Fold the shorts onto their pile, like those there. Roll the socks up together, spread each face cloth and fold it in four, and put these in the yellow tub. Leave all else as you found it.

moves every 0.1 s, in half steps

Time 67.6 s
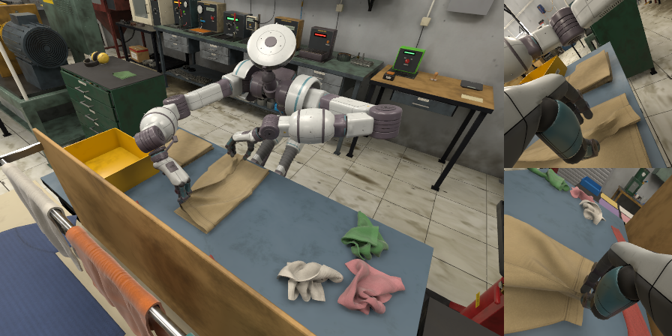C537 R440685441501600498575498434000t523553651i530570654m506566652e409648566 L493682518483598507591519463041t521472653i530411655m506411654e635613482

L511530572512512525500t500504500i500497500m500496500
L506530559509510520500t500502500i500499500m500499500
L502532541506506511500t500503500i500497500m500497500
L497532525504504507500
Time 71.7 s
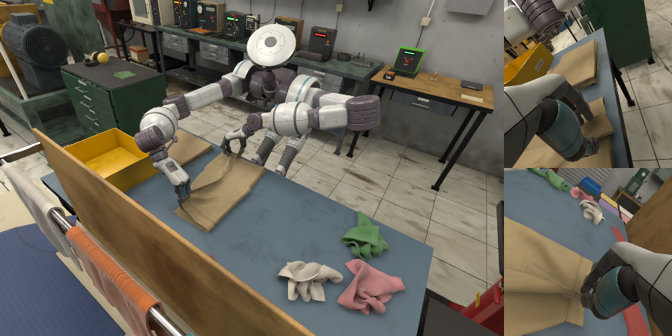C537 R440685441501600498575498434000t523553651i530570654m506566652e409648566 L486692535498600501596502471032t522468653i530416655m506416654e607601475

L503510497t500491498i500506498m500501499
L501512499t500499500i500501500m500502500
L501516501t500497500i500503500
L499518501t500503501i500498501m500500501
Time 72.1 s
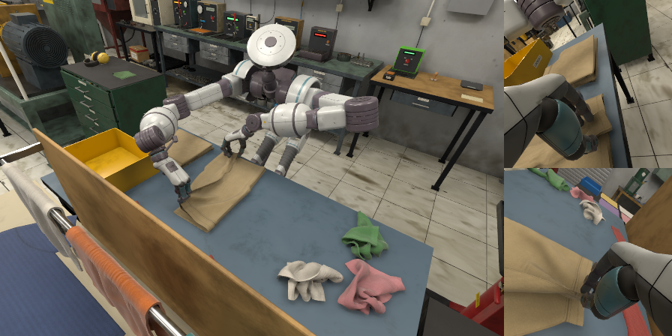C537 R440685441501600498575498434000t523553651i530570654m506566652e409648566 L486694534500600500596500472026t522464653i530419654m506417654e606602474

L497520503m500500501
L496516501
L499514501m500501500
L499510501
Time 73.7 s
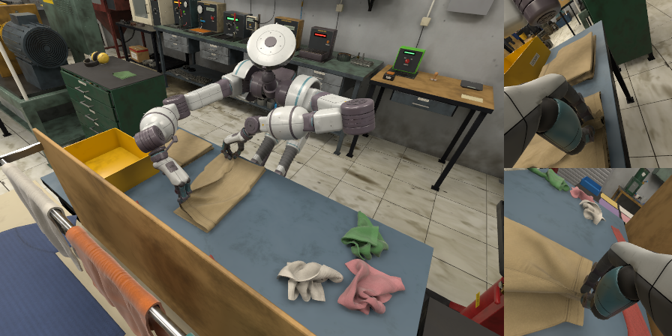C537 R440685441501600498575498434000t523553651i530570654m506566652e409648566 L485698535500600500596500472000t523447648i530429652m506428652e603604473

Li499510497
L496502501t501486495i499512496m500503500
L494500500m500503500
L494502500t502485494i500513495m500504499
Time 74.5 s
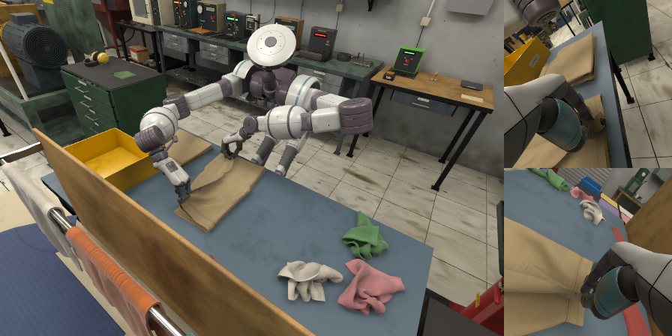C537 R440685441501600498575498434000t523553651i530570654m506566652e409648566 L483698536500600500596500472000t522446649i529428653m506432652e600603473

Lt502483493i500516494m500505498
L497502500
Lm501505498
Li499516494
hold
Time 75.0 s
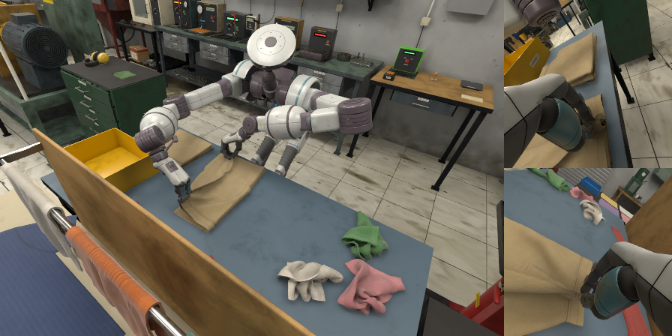C537 R440685441501600498575498434000t523553651i530570654m506566652e409648566 L483698536500600500596500472000t522446650i529429653m506433652e600603473

hold
L499498501t503482492
L499494501i500516494
L497490503
L497488503m500505498
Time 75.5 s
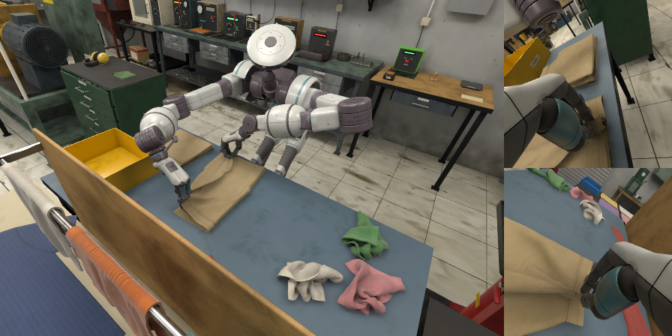C537 R440685441501600498575498434000t523553651i530570654m506566652e409648566 L482696536500600500596500472000t522446650i530429654m506433652e600602473

L494484503i499516494
L494484503t502481492
L496484501i499517494
L499488501m500505498
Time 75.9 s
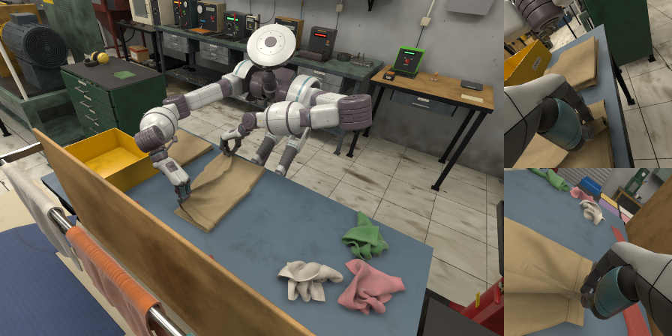C537 R440685441501600498575498434000t523553651i530570654m506566652e409648566 L481693537500600500596500472000t522446650i530430654m506433652e599600474

Lt502480492i499517493
Lm501506498
Li500517493
Lt503479491i500518493
hold
L499498501m500507497
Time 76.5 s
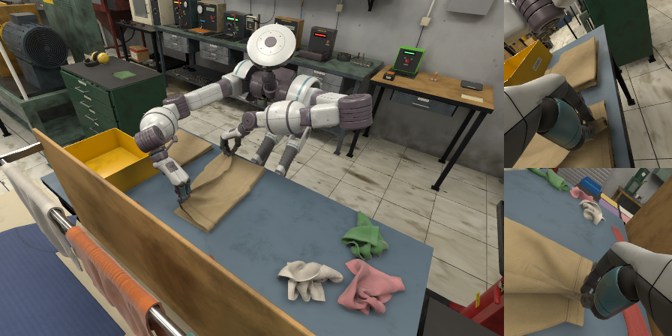C537 R440685441501600498575498434000t523553651i530570654m506566652e409648566 L481693537500600500596500472000t522446651i530430654m507434653e599599474

R500498500 L497490503
R501498499 L496482504
R501496499 L496476507e499488504
L493474510e493488504
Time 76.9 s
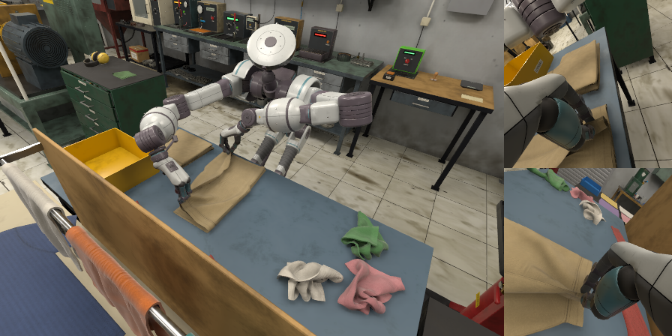C537 R440684440501600498575498434000t523553651i530570654m506566652e409648566 L481690538500600500596500472000t522446651i530430654m506434653e599597475

R501498499 L489478511e486488503
R500502500497500497500 L485486513
R496508501494500492500 L479496516
R489514506490500487500 L476504519
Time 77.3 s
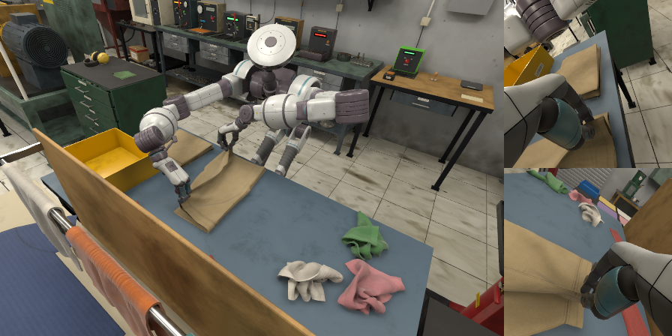C537 R440685440505600496575494434000t523553651i530570654m506566652e409649567 L477687541500600500596500472000t522446651i530430654m506434653e595595475

R487522507486500483500 L473508519
R486524509483500480500 L475510517
R487528510481500479500 L479510516
R489526509483500480500 L482514513
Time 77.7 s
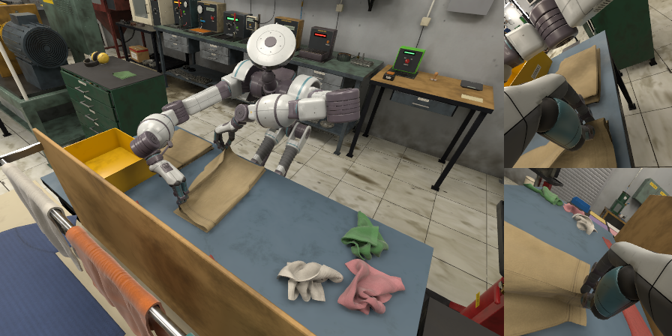C537 R439689442518597484573476436000t523553651i530570654m506566652e405660574 L473689544500600500596500472000t522446651i530430654m506434653e587594474

R489528509484500482500e488550533 L483520511
R492526506486500483500 L486526509
R493528507487500485500 L490526507
R494524506489500486500 L492522506
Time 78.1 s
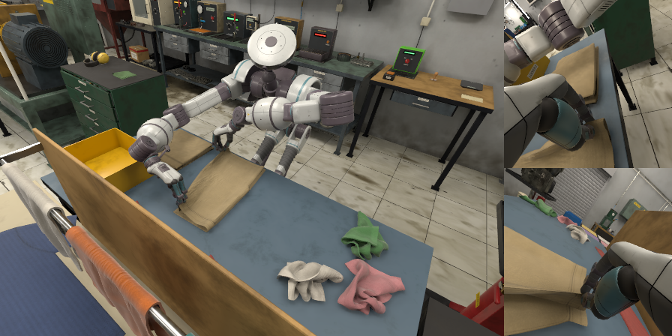C537 R438690442528592473570462439000t523553651i530570654m506566652e403668579 L471693546500600500596500472000t522446651i530430654m506434653e581597473

R492544506494500489500 L492520503e490518493
R491508494500500500500 L491504494e503498500
Le504492504
R491508497501500499500
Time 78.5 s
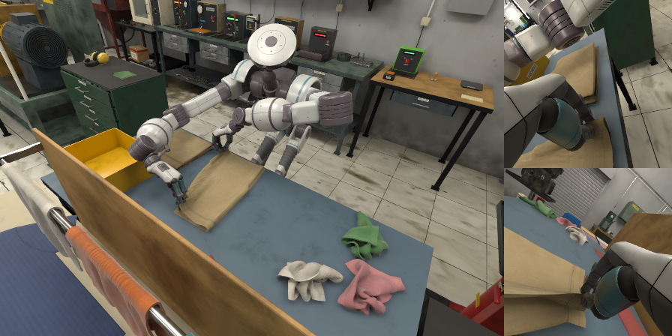C537 R438690442527592473570461440000t523553651i530570654m506566652e403669580 L470694546500600500596500472000t522446651i530430654m506434653e580597473

hold
hold
R497500500
R499494501
R499488501500500500500
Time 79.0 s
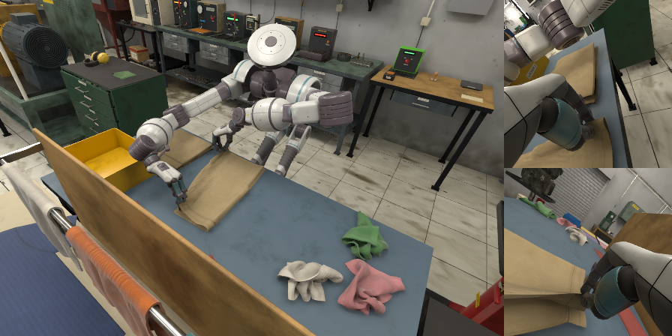C537 R437689442528592474570462439000t523553651i530570654m506566652e403669580 L470694546500600500596500472000t522446651i530430654m506434653e580597473

R503482503
hold
hold
hold
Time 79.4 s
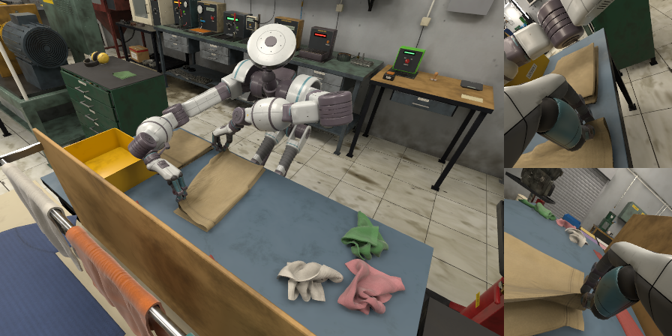C537 R438687443528592473570461440000t523553651i530570654m506566652e402668580 L470694546500600500596500472000t522446651i530430654m506434653e580597473

hold
R500500500
hold
hold
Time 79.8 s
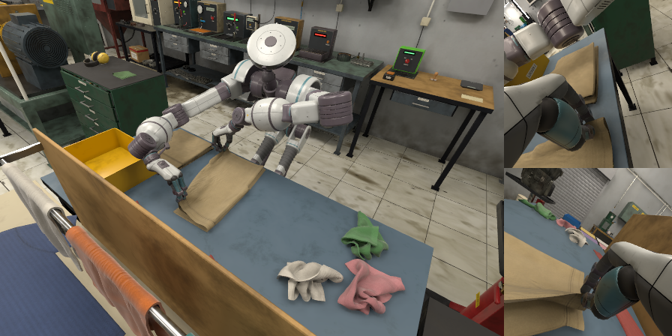C537 R438687443528592473570461440000t523553651i530570654m506566652e402668580 L470694546500600500596500472000t522446651i530430654m506434653e580597473

hold
R500500500504502504500 Le503508497
R501500499507504507500 Le503520494
R503498497511504511500 Le506528491
R503496497516506515500 Le504524493
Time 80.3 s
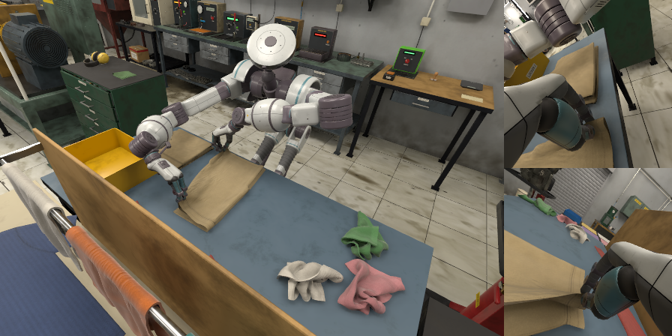C537 R438687443524594477570467437000t523553651i530570654m506566652e402664579 L470694546500600500596500472000t522446651i530430654m506434653e581600472

R503500497520506517500
R503498497517506517500
R503500497517506517500 L499502501
R503500497516506515500
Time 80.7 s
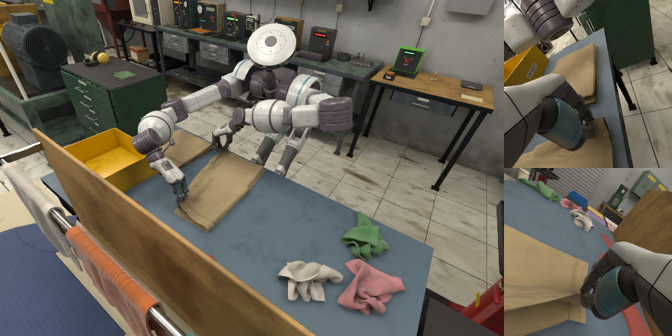C537 R438687443512599488570484431000t523553651i530570654m506566652e403657575 L470694546500600500596500472000t522446651i530430654m506434653e581602472

R501500496514504514500 L499502501
R503502497513504513500 L500502500
R500500497511504511500 L500504500
R501502499511502511500
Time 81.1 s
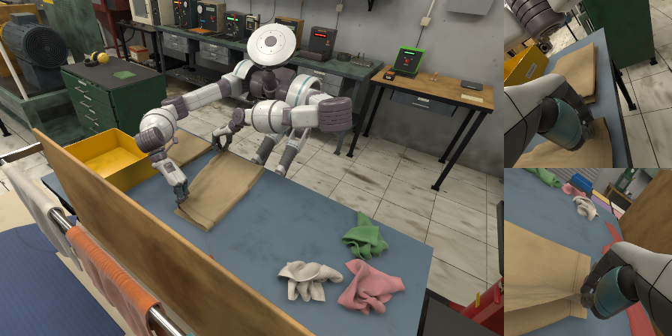C537 R438688442503600496569495428000t523553651i530570654m506566652e406651571 L470695546500600500596500472000t522446651i530430654m506434653e581602471

R499508499510500510500 L499504501
R499514499509500508500t502521491 L499504501
R497524500507500507500 L499506501
R497530500506500506500 L499506501
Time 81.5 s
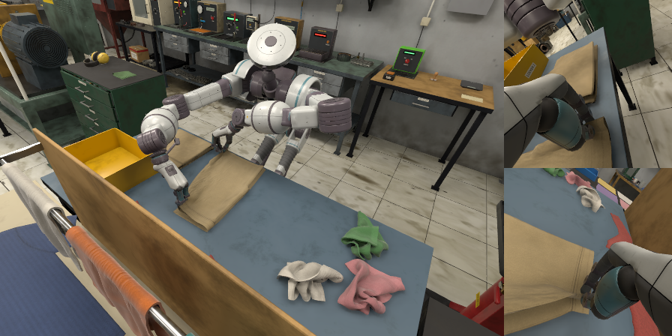C537 R437690442497600503569504427000t523553651i530570654m506566652e408649568 L470695546500600500596500472000t522446651i530430654m506434653e580603471

R497532500504500504500 L499506501
R497528500503500503500e503502497 L497506500
R499520501503500503500
R497512500 L500502500
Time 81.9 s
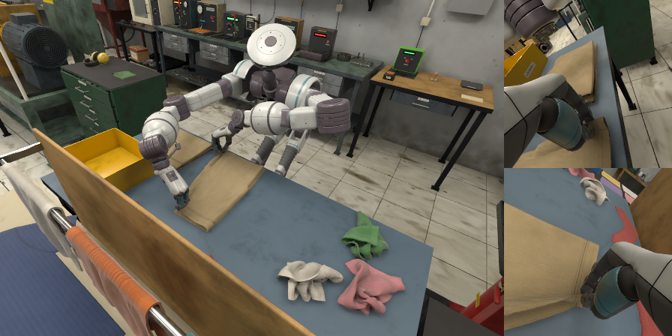C537 R437696443494600506569508428000t523553651i530570654m506566652e409650567 L469697546500600500596500472000t522446651i530430654m506434653e579603471

R500508500 L501502501
R500504500
hold
hold
hold
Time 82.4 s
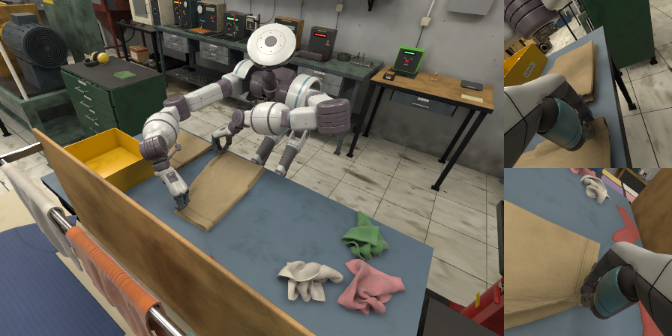C537 R437697443494600507569509428000t523553651i530570654m506566652e409650567 L469697546500600500596500472000t522447651i530429654m506434653e579604471

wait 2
Rt502519492i499484494m500496499 Lt502481492i499517493m500505497
Rt500508497i499491497m499500500 Lt501492497i500510497m500501499
Rt499494502i500501500m499506502 Lt500506501i500500499m500495500
R499500501t499489502i500504500m500508502 L499498501t499511502i500497500m500492501
Rt499488502m500507502 Lt499512502i500496500m500492501
Rt500493501m500503501 Lm500496501
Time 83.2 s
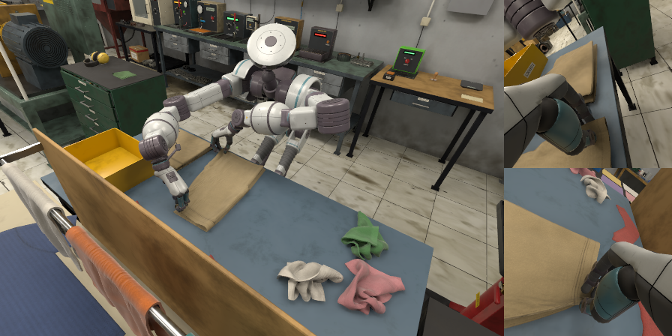C537 R436697443494600507569509428012t521542653i530574654m506574655e409650567 L469697546500600500596500472011t521458653i530426654m506426654e579603471

Rt500498500 Lt500502501
Lm500501500
Rt500498500i500502500m500502499 Lt500501500i500498500m500498500
R500498500 Lt500502500m500498500
Rm500502500
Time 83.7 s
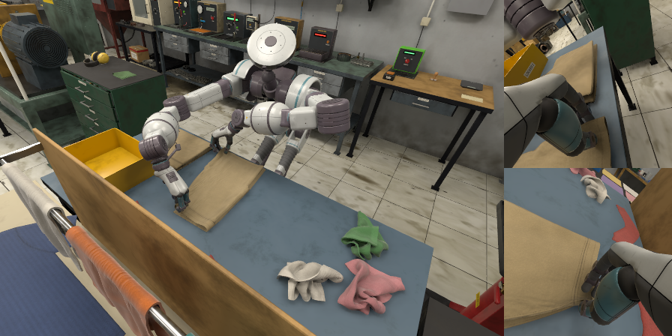C537 R436697443494600507569509428015t521540653i530576654m506576654e409650567 L469697546500600500596500472015t521460653i530424654m506424654e579603471

hold
R500496500t500497500i500503500m500503500 L497496500t500503500i500497500m500497500
R499490501m500503500 L496488501
R497480503t500497500i500503500m500503500 L496480501e503488503
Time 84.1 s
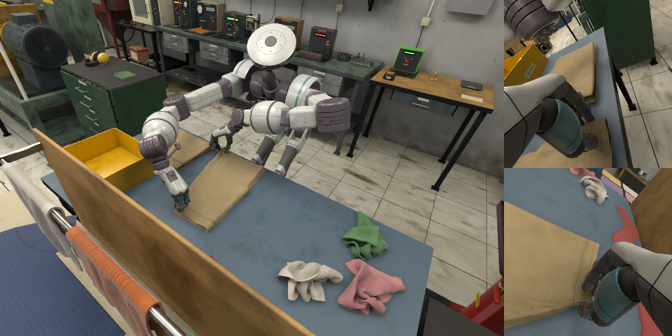C537 R436695443494600507569509428021t521537653i530579654m506579654e409650567 L469695546500600500596500472021t521463653i530421654m506421654e579603471

R497472503t500496500i500504500m500504500 L496472501t500504500i500496500m500497500e503484506
R497468503 L496468499i500497500e504480507
R496464504500502500500t500495500i500505500m500505500 L497466494500498500500t501505500i500495500m500495500e509476508
R496462513499508499500t501497500i500503500m500502500 L506464486500494500500t501502500i500498500m500498500e521478510
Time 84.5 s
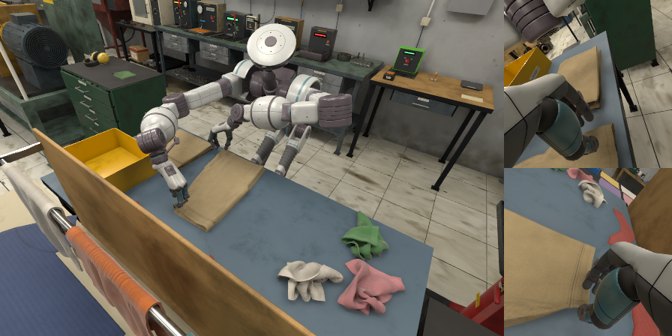C537 R436690444494600507568509427029t521533653i530583654m506583654e408647567 L468690546500600500596500472029t521467653i530417654m506418654e580599472

R499456521496516496500t501495500i500505500m500505500 L513460473500486500500t500504500i500496500m500496500e538480510
R500452528493526496500t500498500i500502500m500502500 L519456463500480500500t500502500i500498500m500498500e555478509
R502448535493532496500t500495500i500505500m500505500 L526454453499474499500t500505500i500495500m500495500e567482509
R503452540493536496500t500497500i500502500m500502500 L531456446499472499500t500502500i500498500m500498500
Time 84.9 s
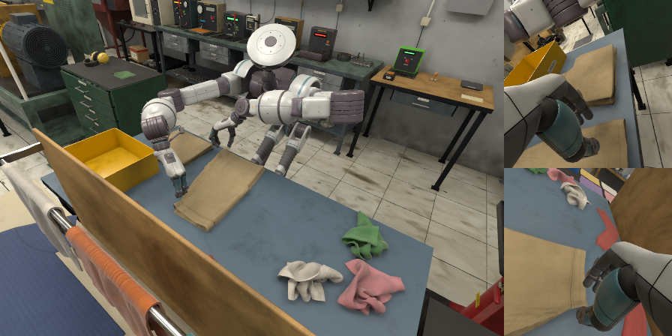C537 R436679450497600503553504415040t521528653i530588654m506588654e400644576 L472680538500600500599500487038t521471653i530412654m506413654e590595474

R503456542494538494500t500495500i500505500m500505500 L532460439499470499500t500505500i500496500m500495500
R506466542496536496500t500498500i500502500m500502500 L533466437500470500500t500502500i500498500m500498500
R506474542497534497500t500495500i500505500m500505500e466478551 L533474437500472500500t500505500i500495500m500495500
R507482541499530499500t500497500i500502500m500502500e472478545 L532480439499474499500t500502500i500498500m500498500
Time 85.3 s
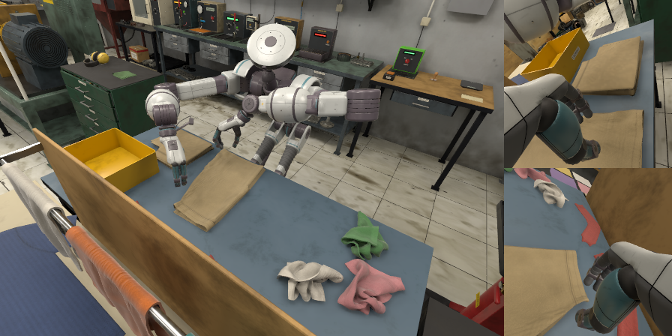C537 R437673458499600500530500405049t521524653i530593654m505593654e392640587 L479674525499600501600500507047t521475653i530408654m506408654e605594477

R506484540501530499500t500495500i500505500m500505500 L532484439500474497500t500505500i500496500m500496500
R507490541501528499500t500498500i500502500m500502500 L533486437499474499500t500502500i500499500m500499500e555512512
R507490544501528499500t500495500i500505500m500505500 L535488433499474499500t500505500i500496500m500496500e555518512
R509490545500528500500t500498500i500502500m500502500 L536488432499474499500t500502500i500498500m500498500e555518512
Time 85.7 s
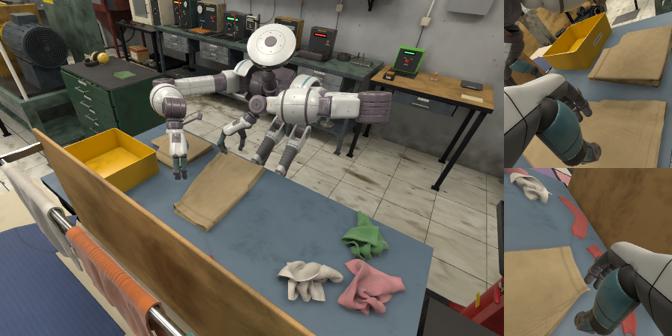C537 R438670466500600500511500401058t521519653i530597654m505597654e388637595 L485671513500600501597500525054t521479653i530405654m506405655e617596479

R510490547500530500500t500495500i500505500m500505500 L536488432499474499500t500505500i500495500m500495500
R512492548500530500500t500498500i500502500m500502500 L539490429499474499500t500502500i500498500m500498500
R513494549503530500500t500495500i500504500m500504500 L540492428499474499500t501505500i499496500m500496500
R513494549503530500500t501498500i500502500m500501500 L542492423499474499500t501502500i499498500m500499500
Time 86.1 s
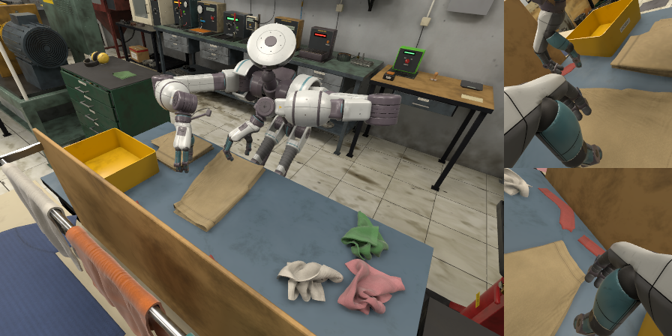C537 R440669476500600499489499401066t521515653i530601654m505601654e385634601 L493669498500600501591499542062t521483653i530401654m506401655e628600483

R513494549503530500500t501495500i500504500m500504500 L542492420499472499500t500505500i500495500m500496500e547524515
R515496554501530501500t500498500i500502500m500502500e492482520 L543494419499472499500t500502500i500498500m500498500
R513496555501530501500t500495500i500504500m500505500e492484520 L546496416499472499500t500505500i500496500m500495500
R515498554503528500500t500498500i500502500m500502500e496484513 L543496419499474499500t500502500i500498500m500498500
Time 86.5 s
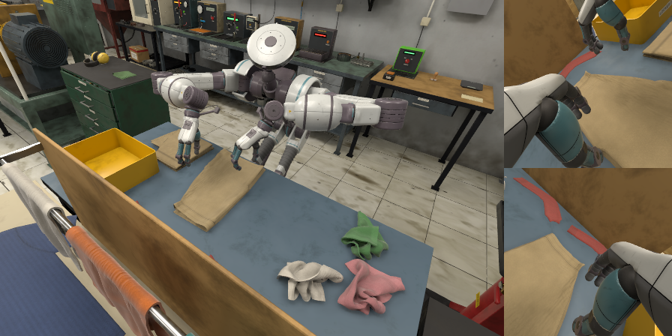C537 R443668486500600499471499404072t521512653i530604654m505604654e384632606 L501668484500600501582499557069t521486653i530398654m506398655e638605486

R513500547503526500500t500496500i500504500m500504500e497488509 L539498429499476499500t500505500i500495500m500495500
R512500537503520500500t500498500i500502500m500502500 L532500442499480499500t500502500i500498500m500498500
R507500527503514500500t500498500i500502500m500502500 L522500457497486500500t500504500i500496500m500496500
R504500516501508501500 L514500474497492500500i500498500
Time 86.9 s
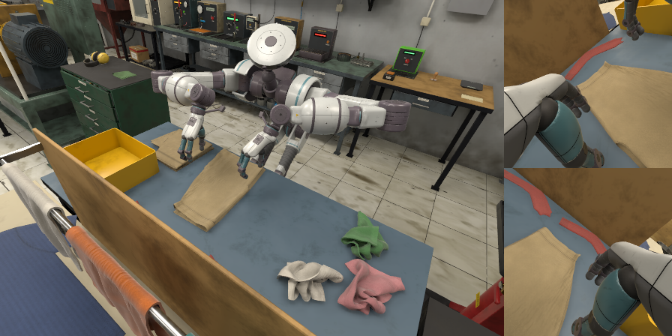C537 R445668494500600500456500410079t521509653i530607654m505608654e383630607 L508667471500600501573500568078t521491653i530393655m506393655e643608488

R501500507500504500500t500499500 L504500490
hold
R500500500
hold
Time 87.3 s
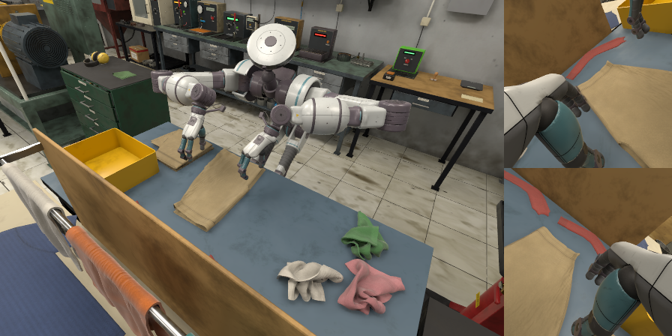C537 R445668494500600500455500411080t521508653i530608654m505608654e383630607 L508667470500600500573500569080t521492653i530392655m506392655e643608488

R501502501 L500504500
R506514506500502500500 L494516500500498500500
R511530514500504500500 L486530503500496500500
R519550521499506501500 L476548504499492501500
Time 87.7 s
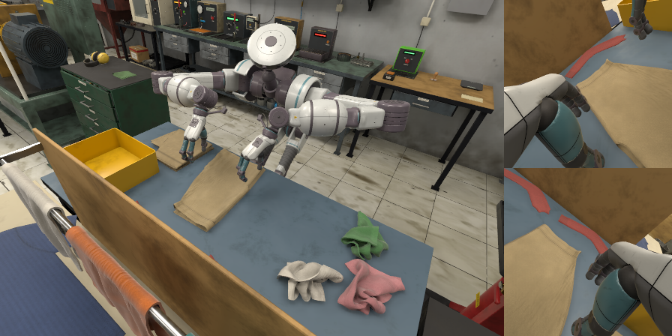C537 R447671496500600500454500411080t521508653i530608654m505608654e383632607 L506671470500600500571500570080t521492653i530392655m506392655e642608487

R523562525499508501500e499522501 L470560504499490501500
R526568528499510501500 L468568505499490501500
R524564527499510501500 L469566503499492501500e456510473
R520562522499508501500 L475560503497494503500
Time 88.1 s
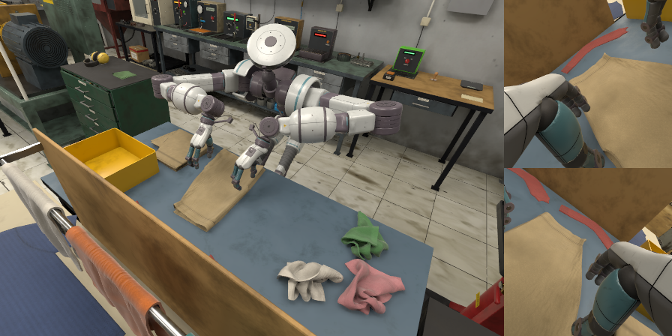C537 R451683501499600498449498414080t521508653i530608654m505608654e383637607 L501683471500600499567501574080t521492653i530392655m506392655e633608483

R517556517 L483554503497494503500
R510546510500502500500 L489544503499496501500
R504540504e503516497 L496536501
R500534500 L499532501
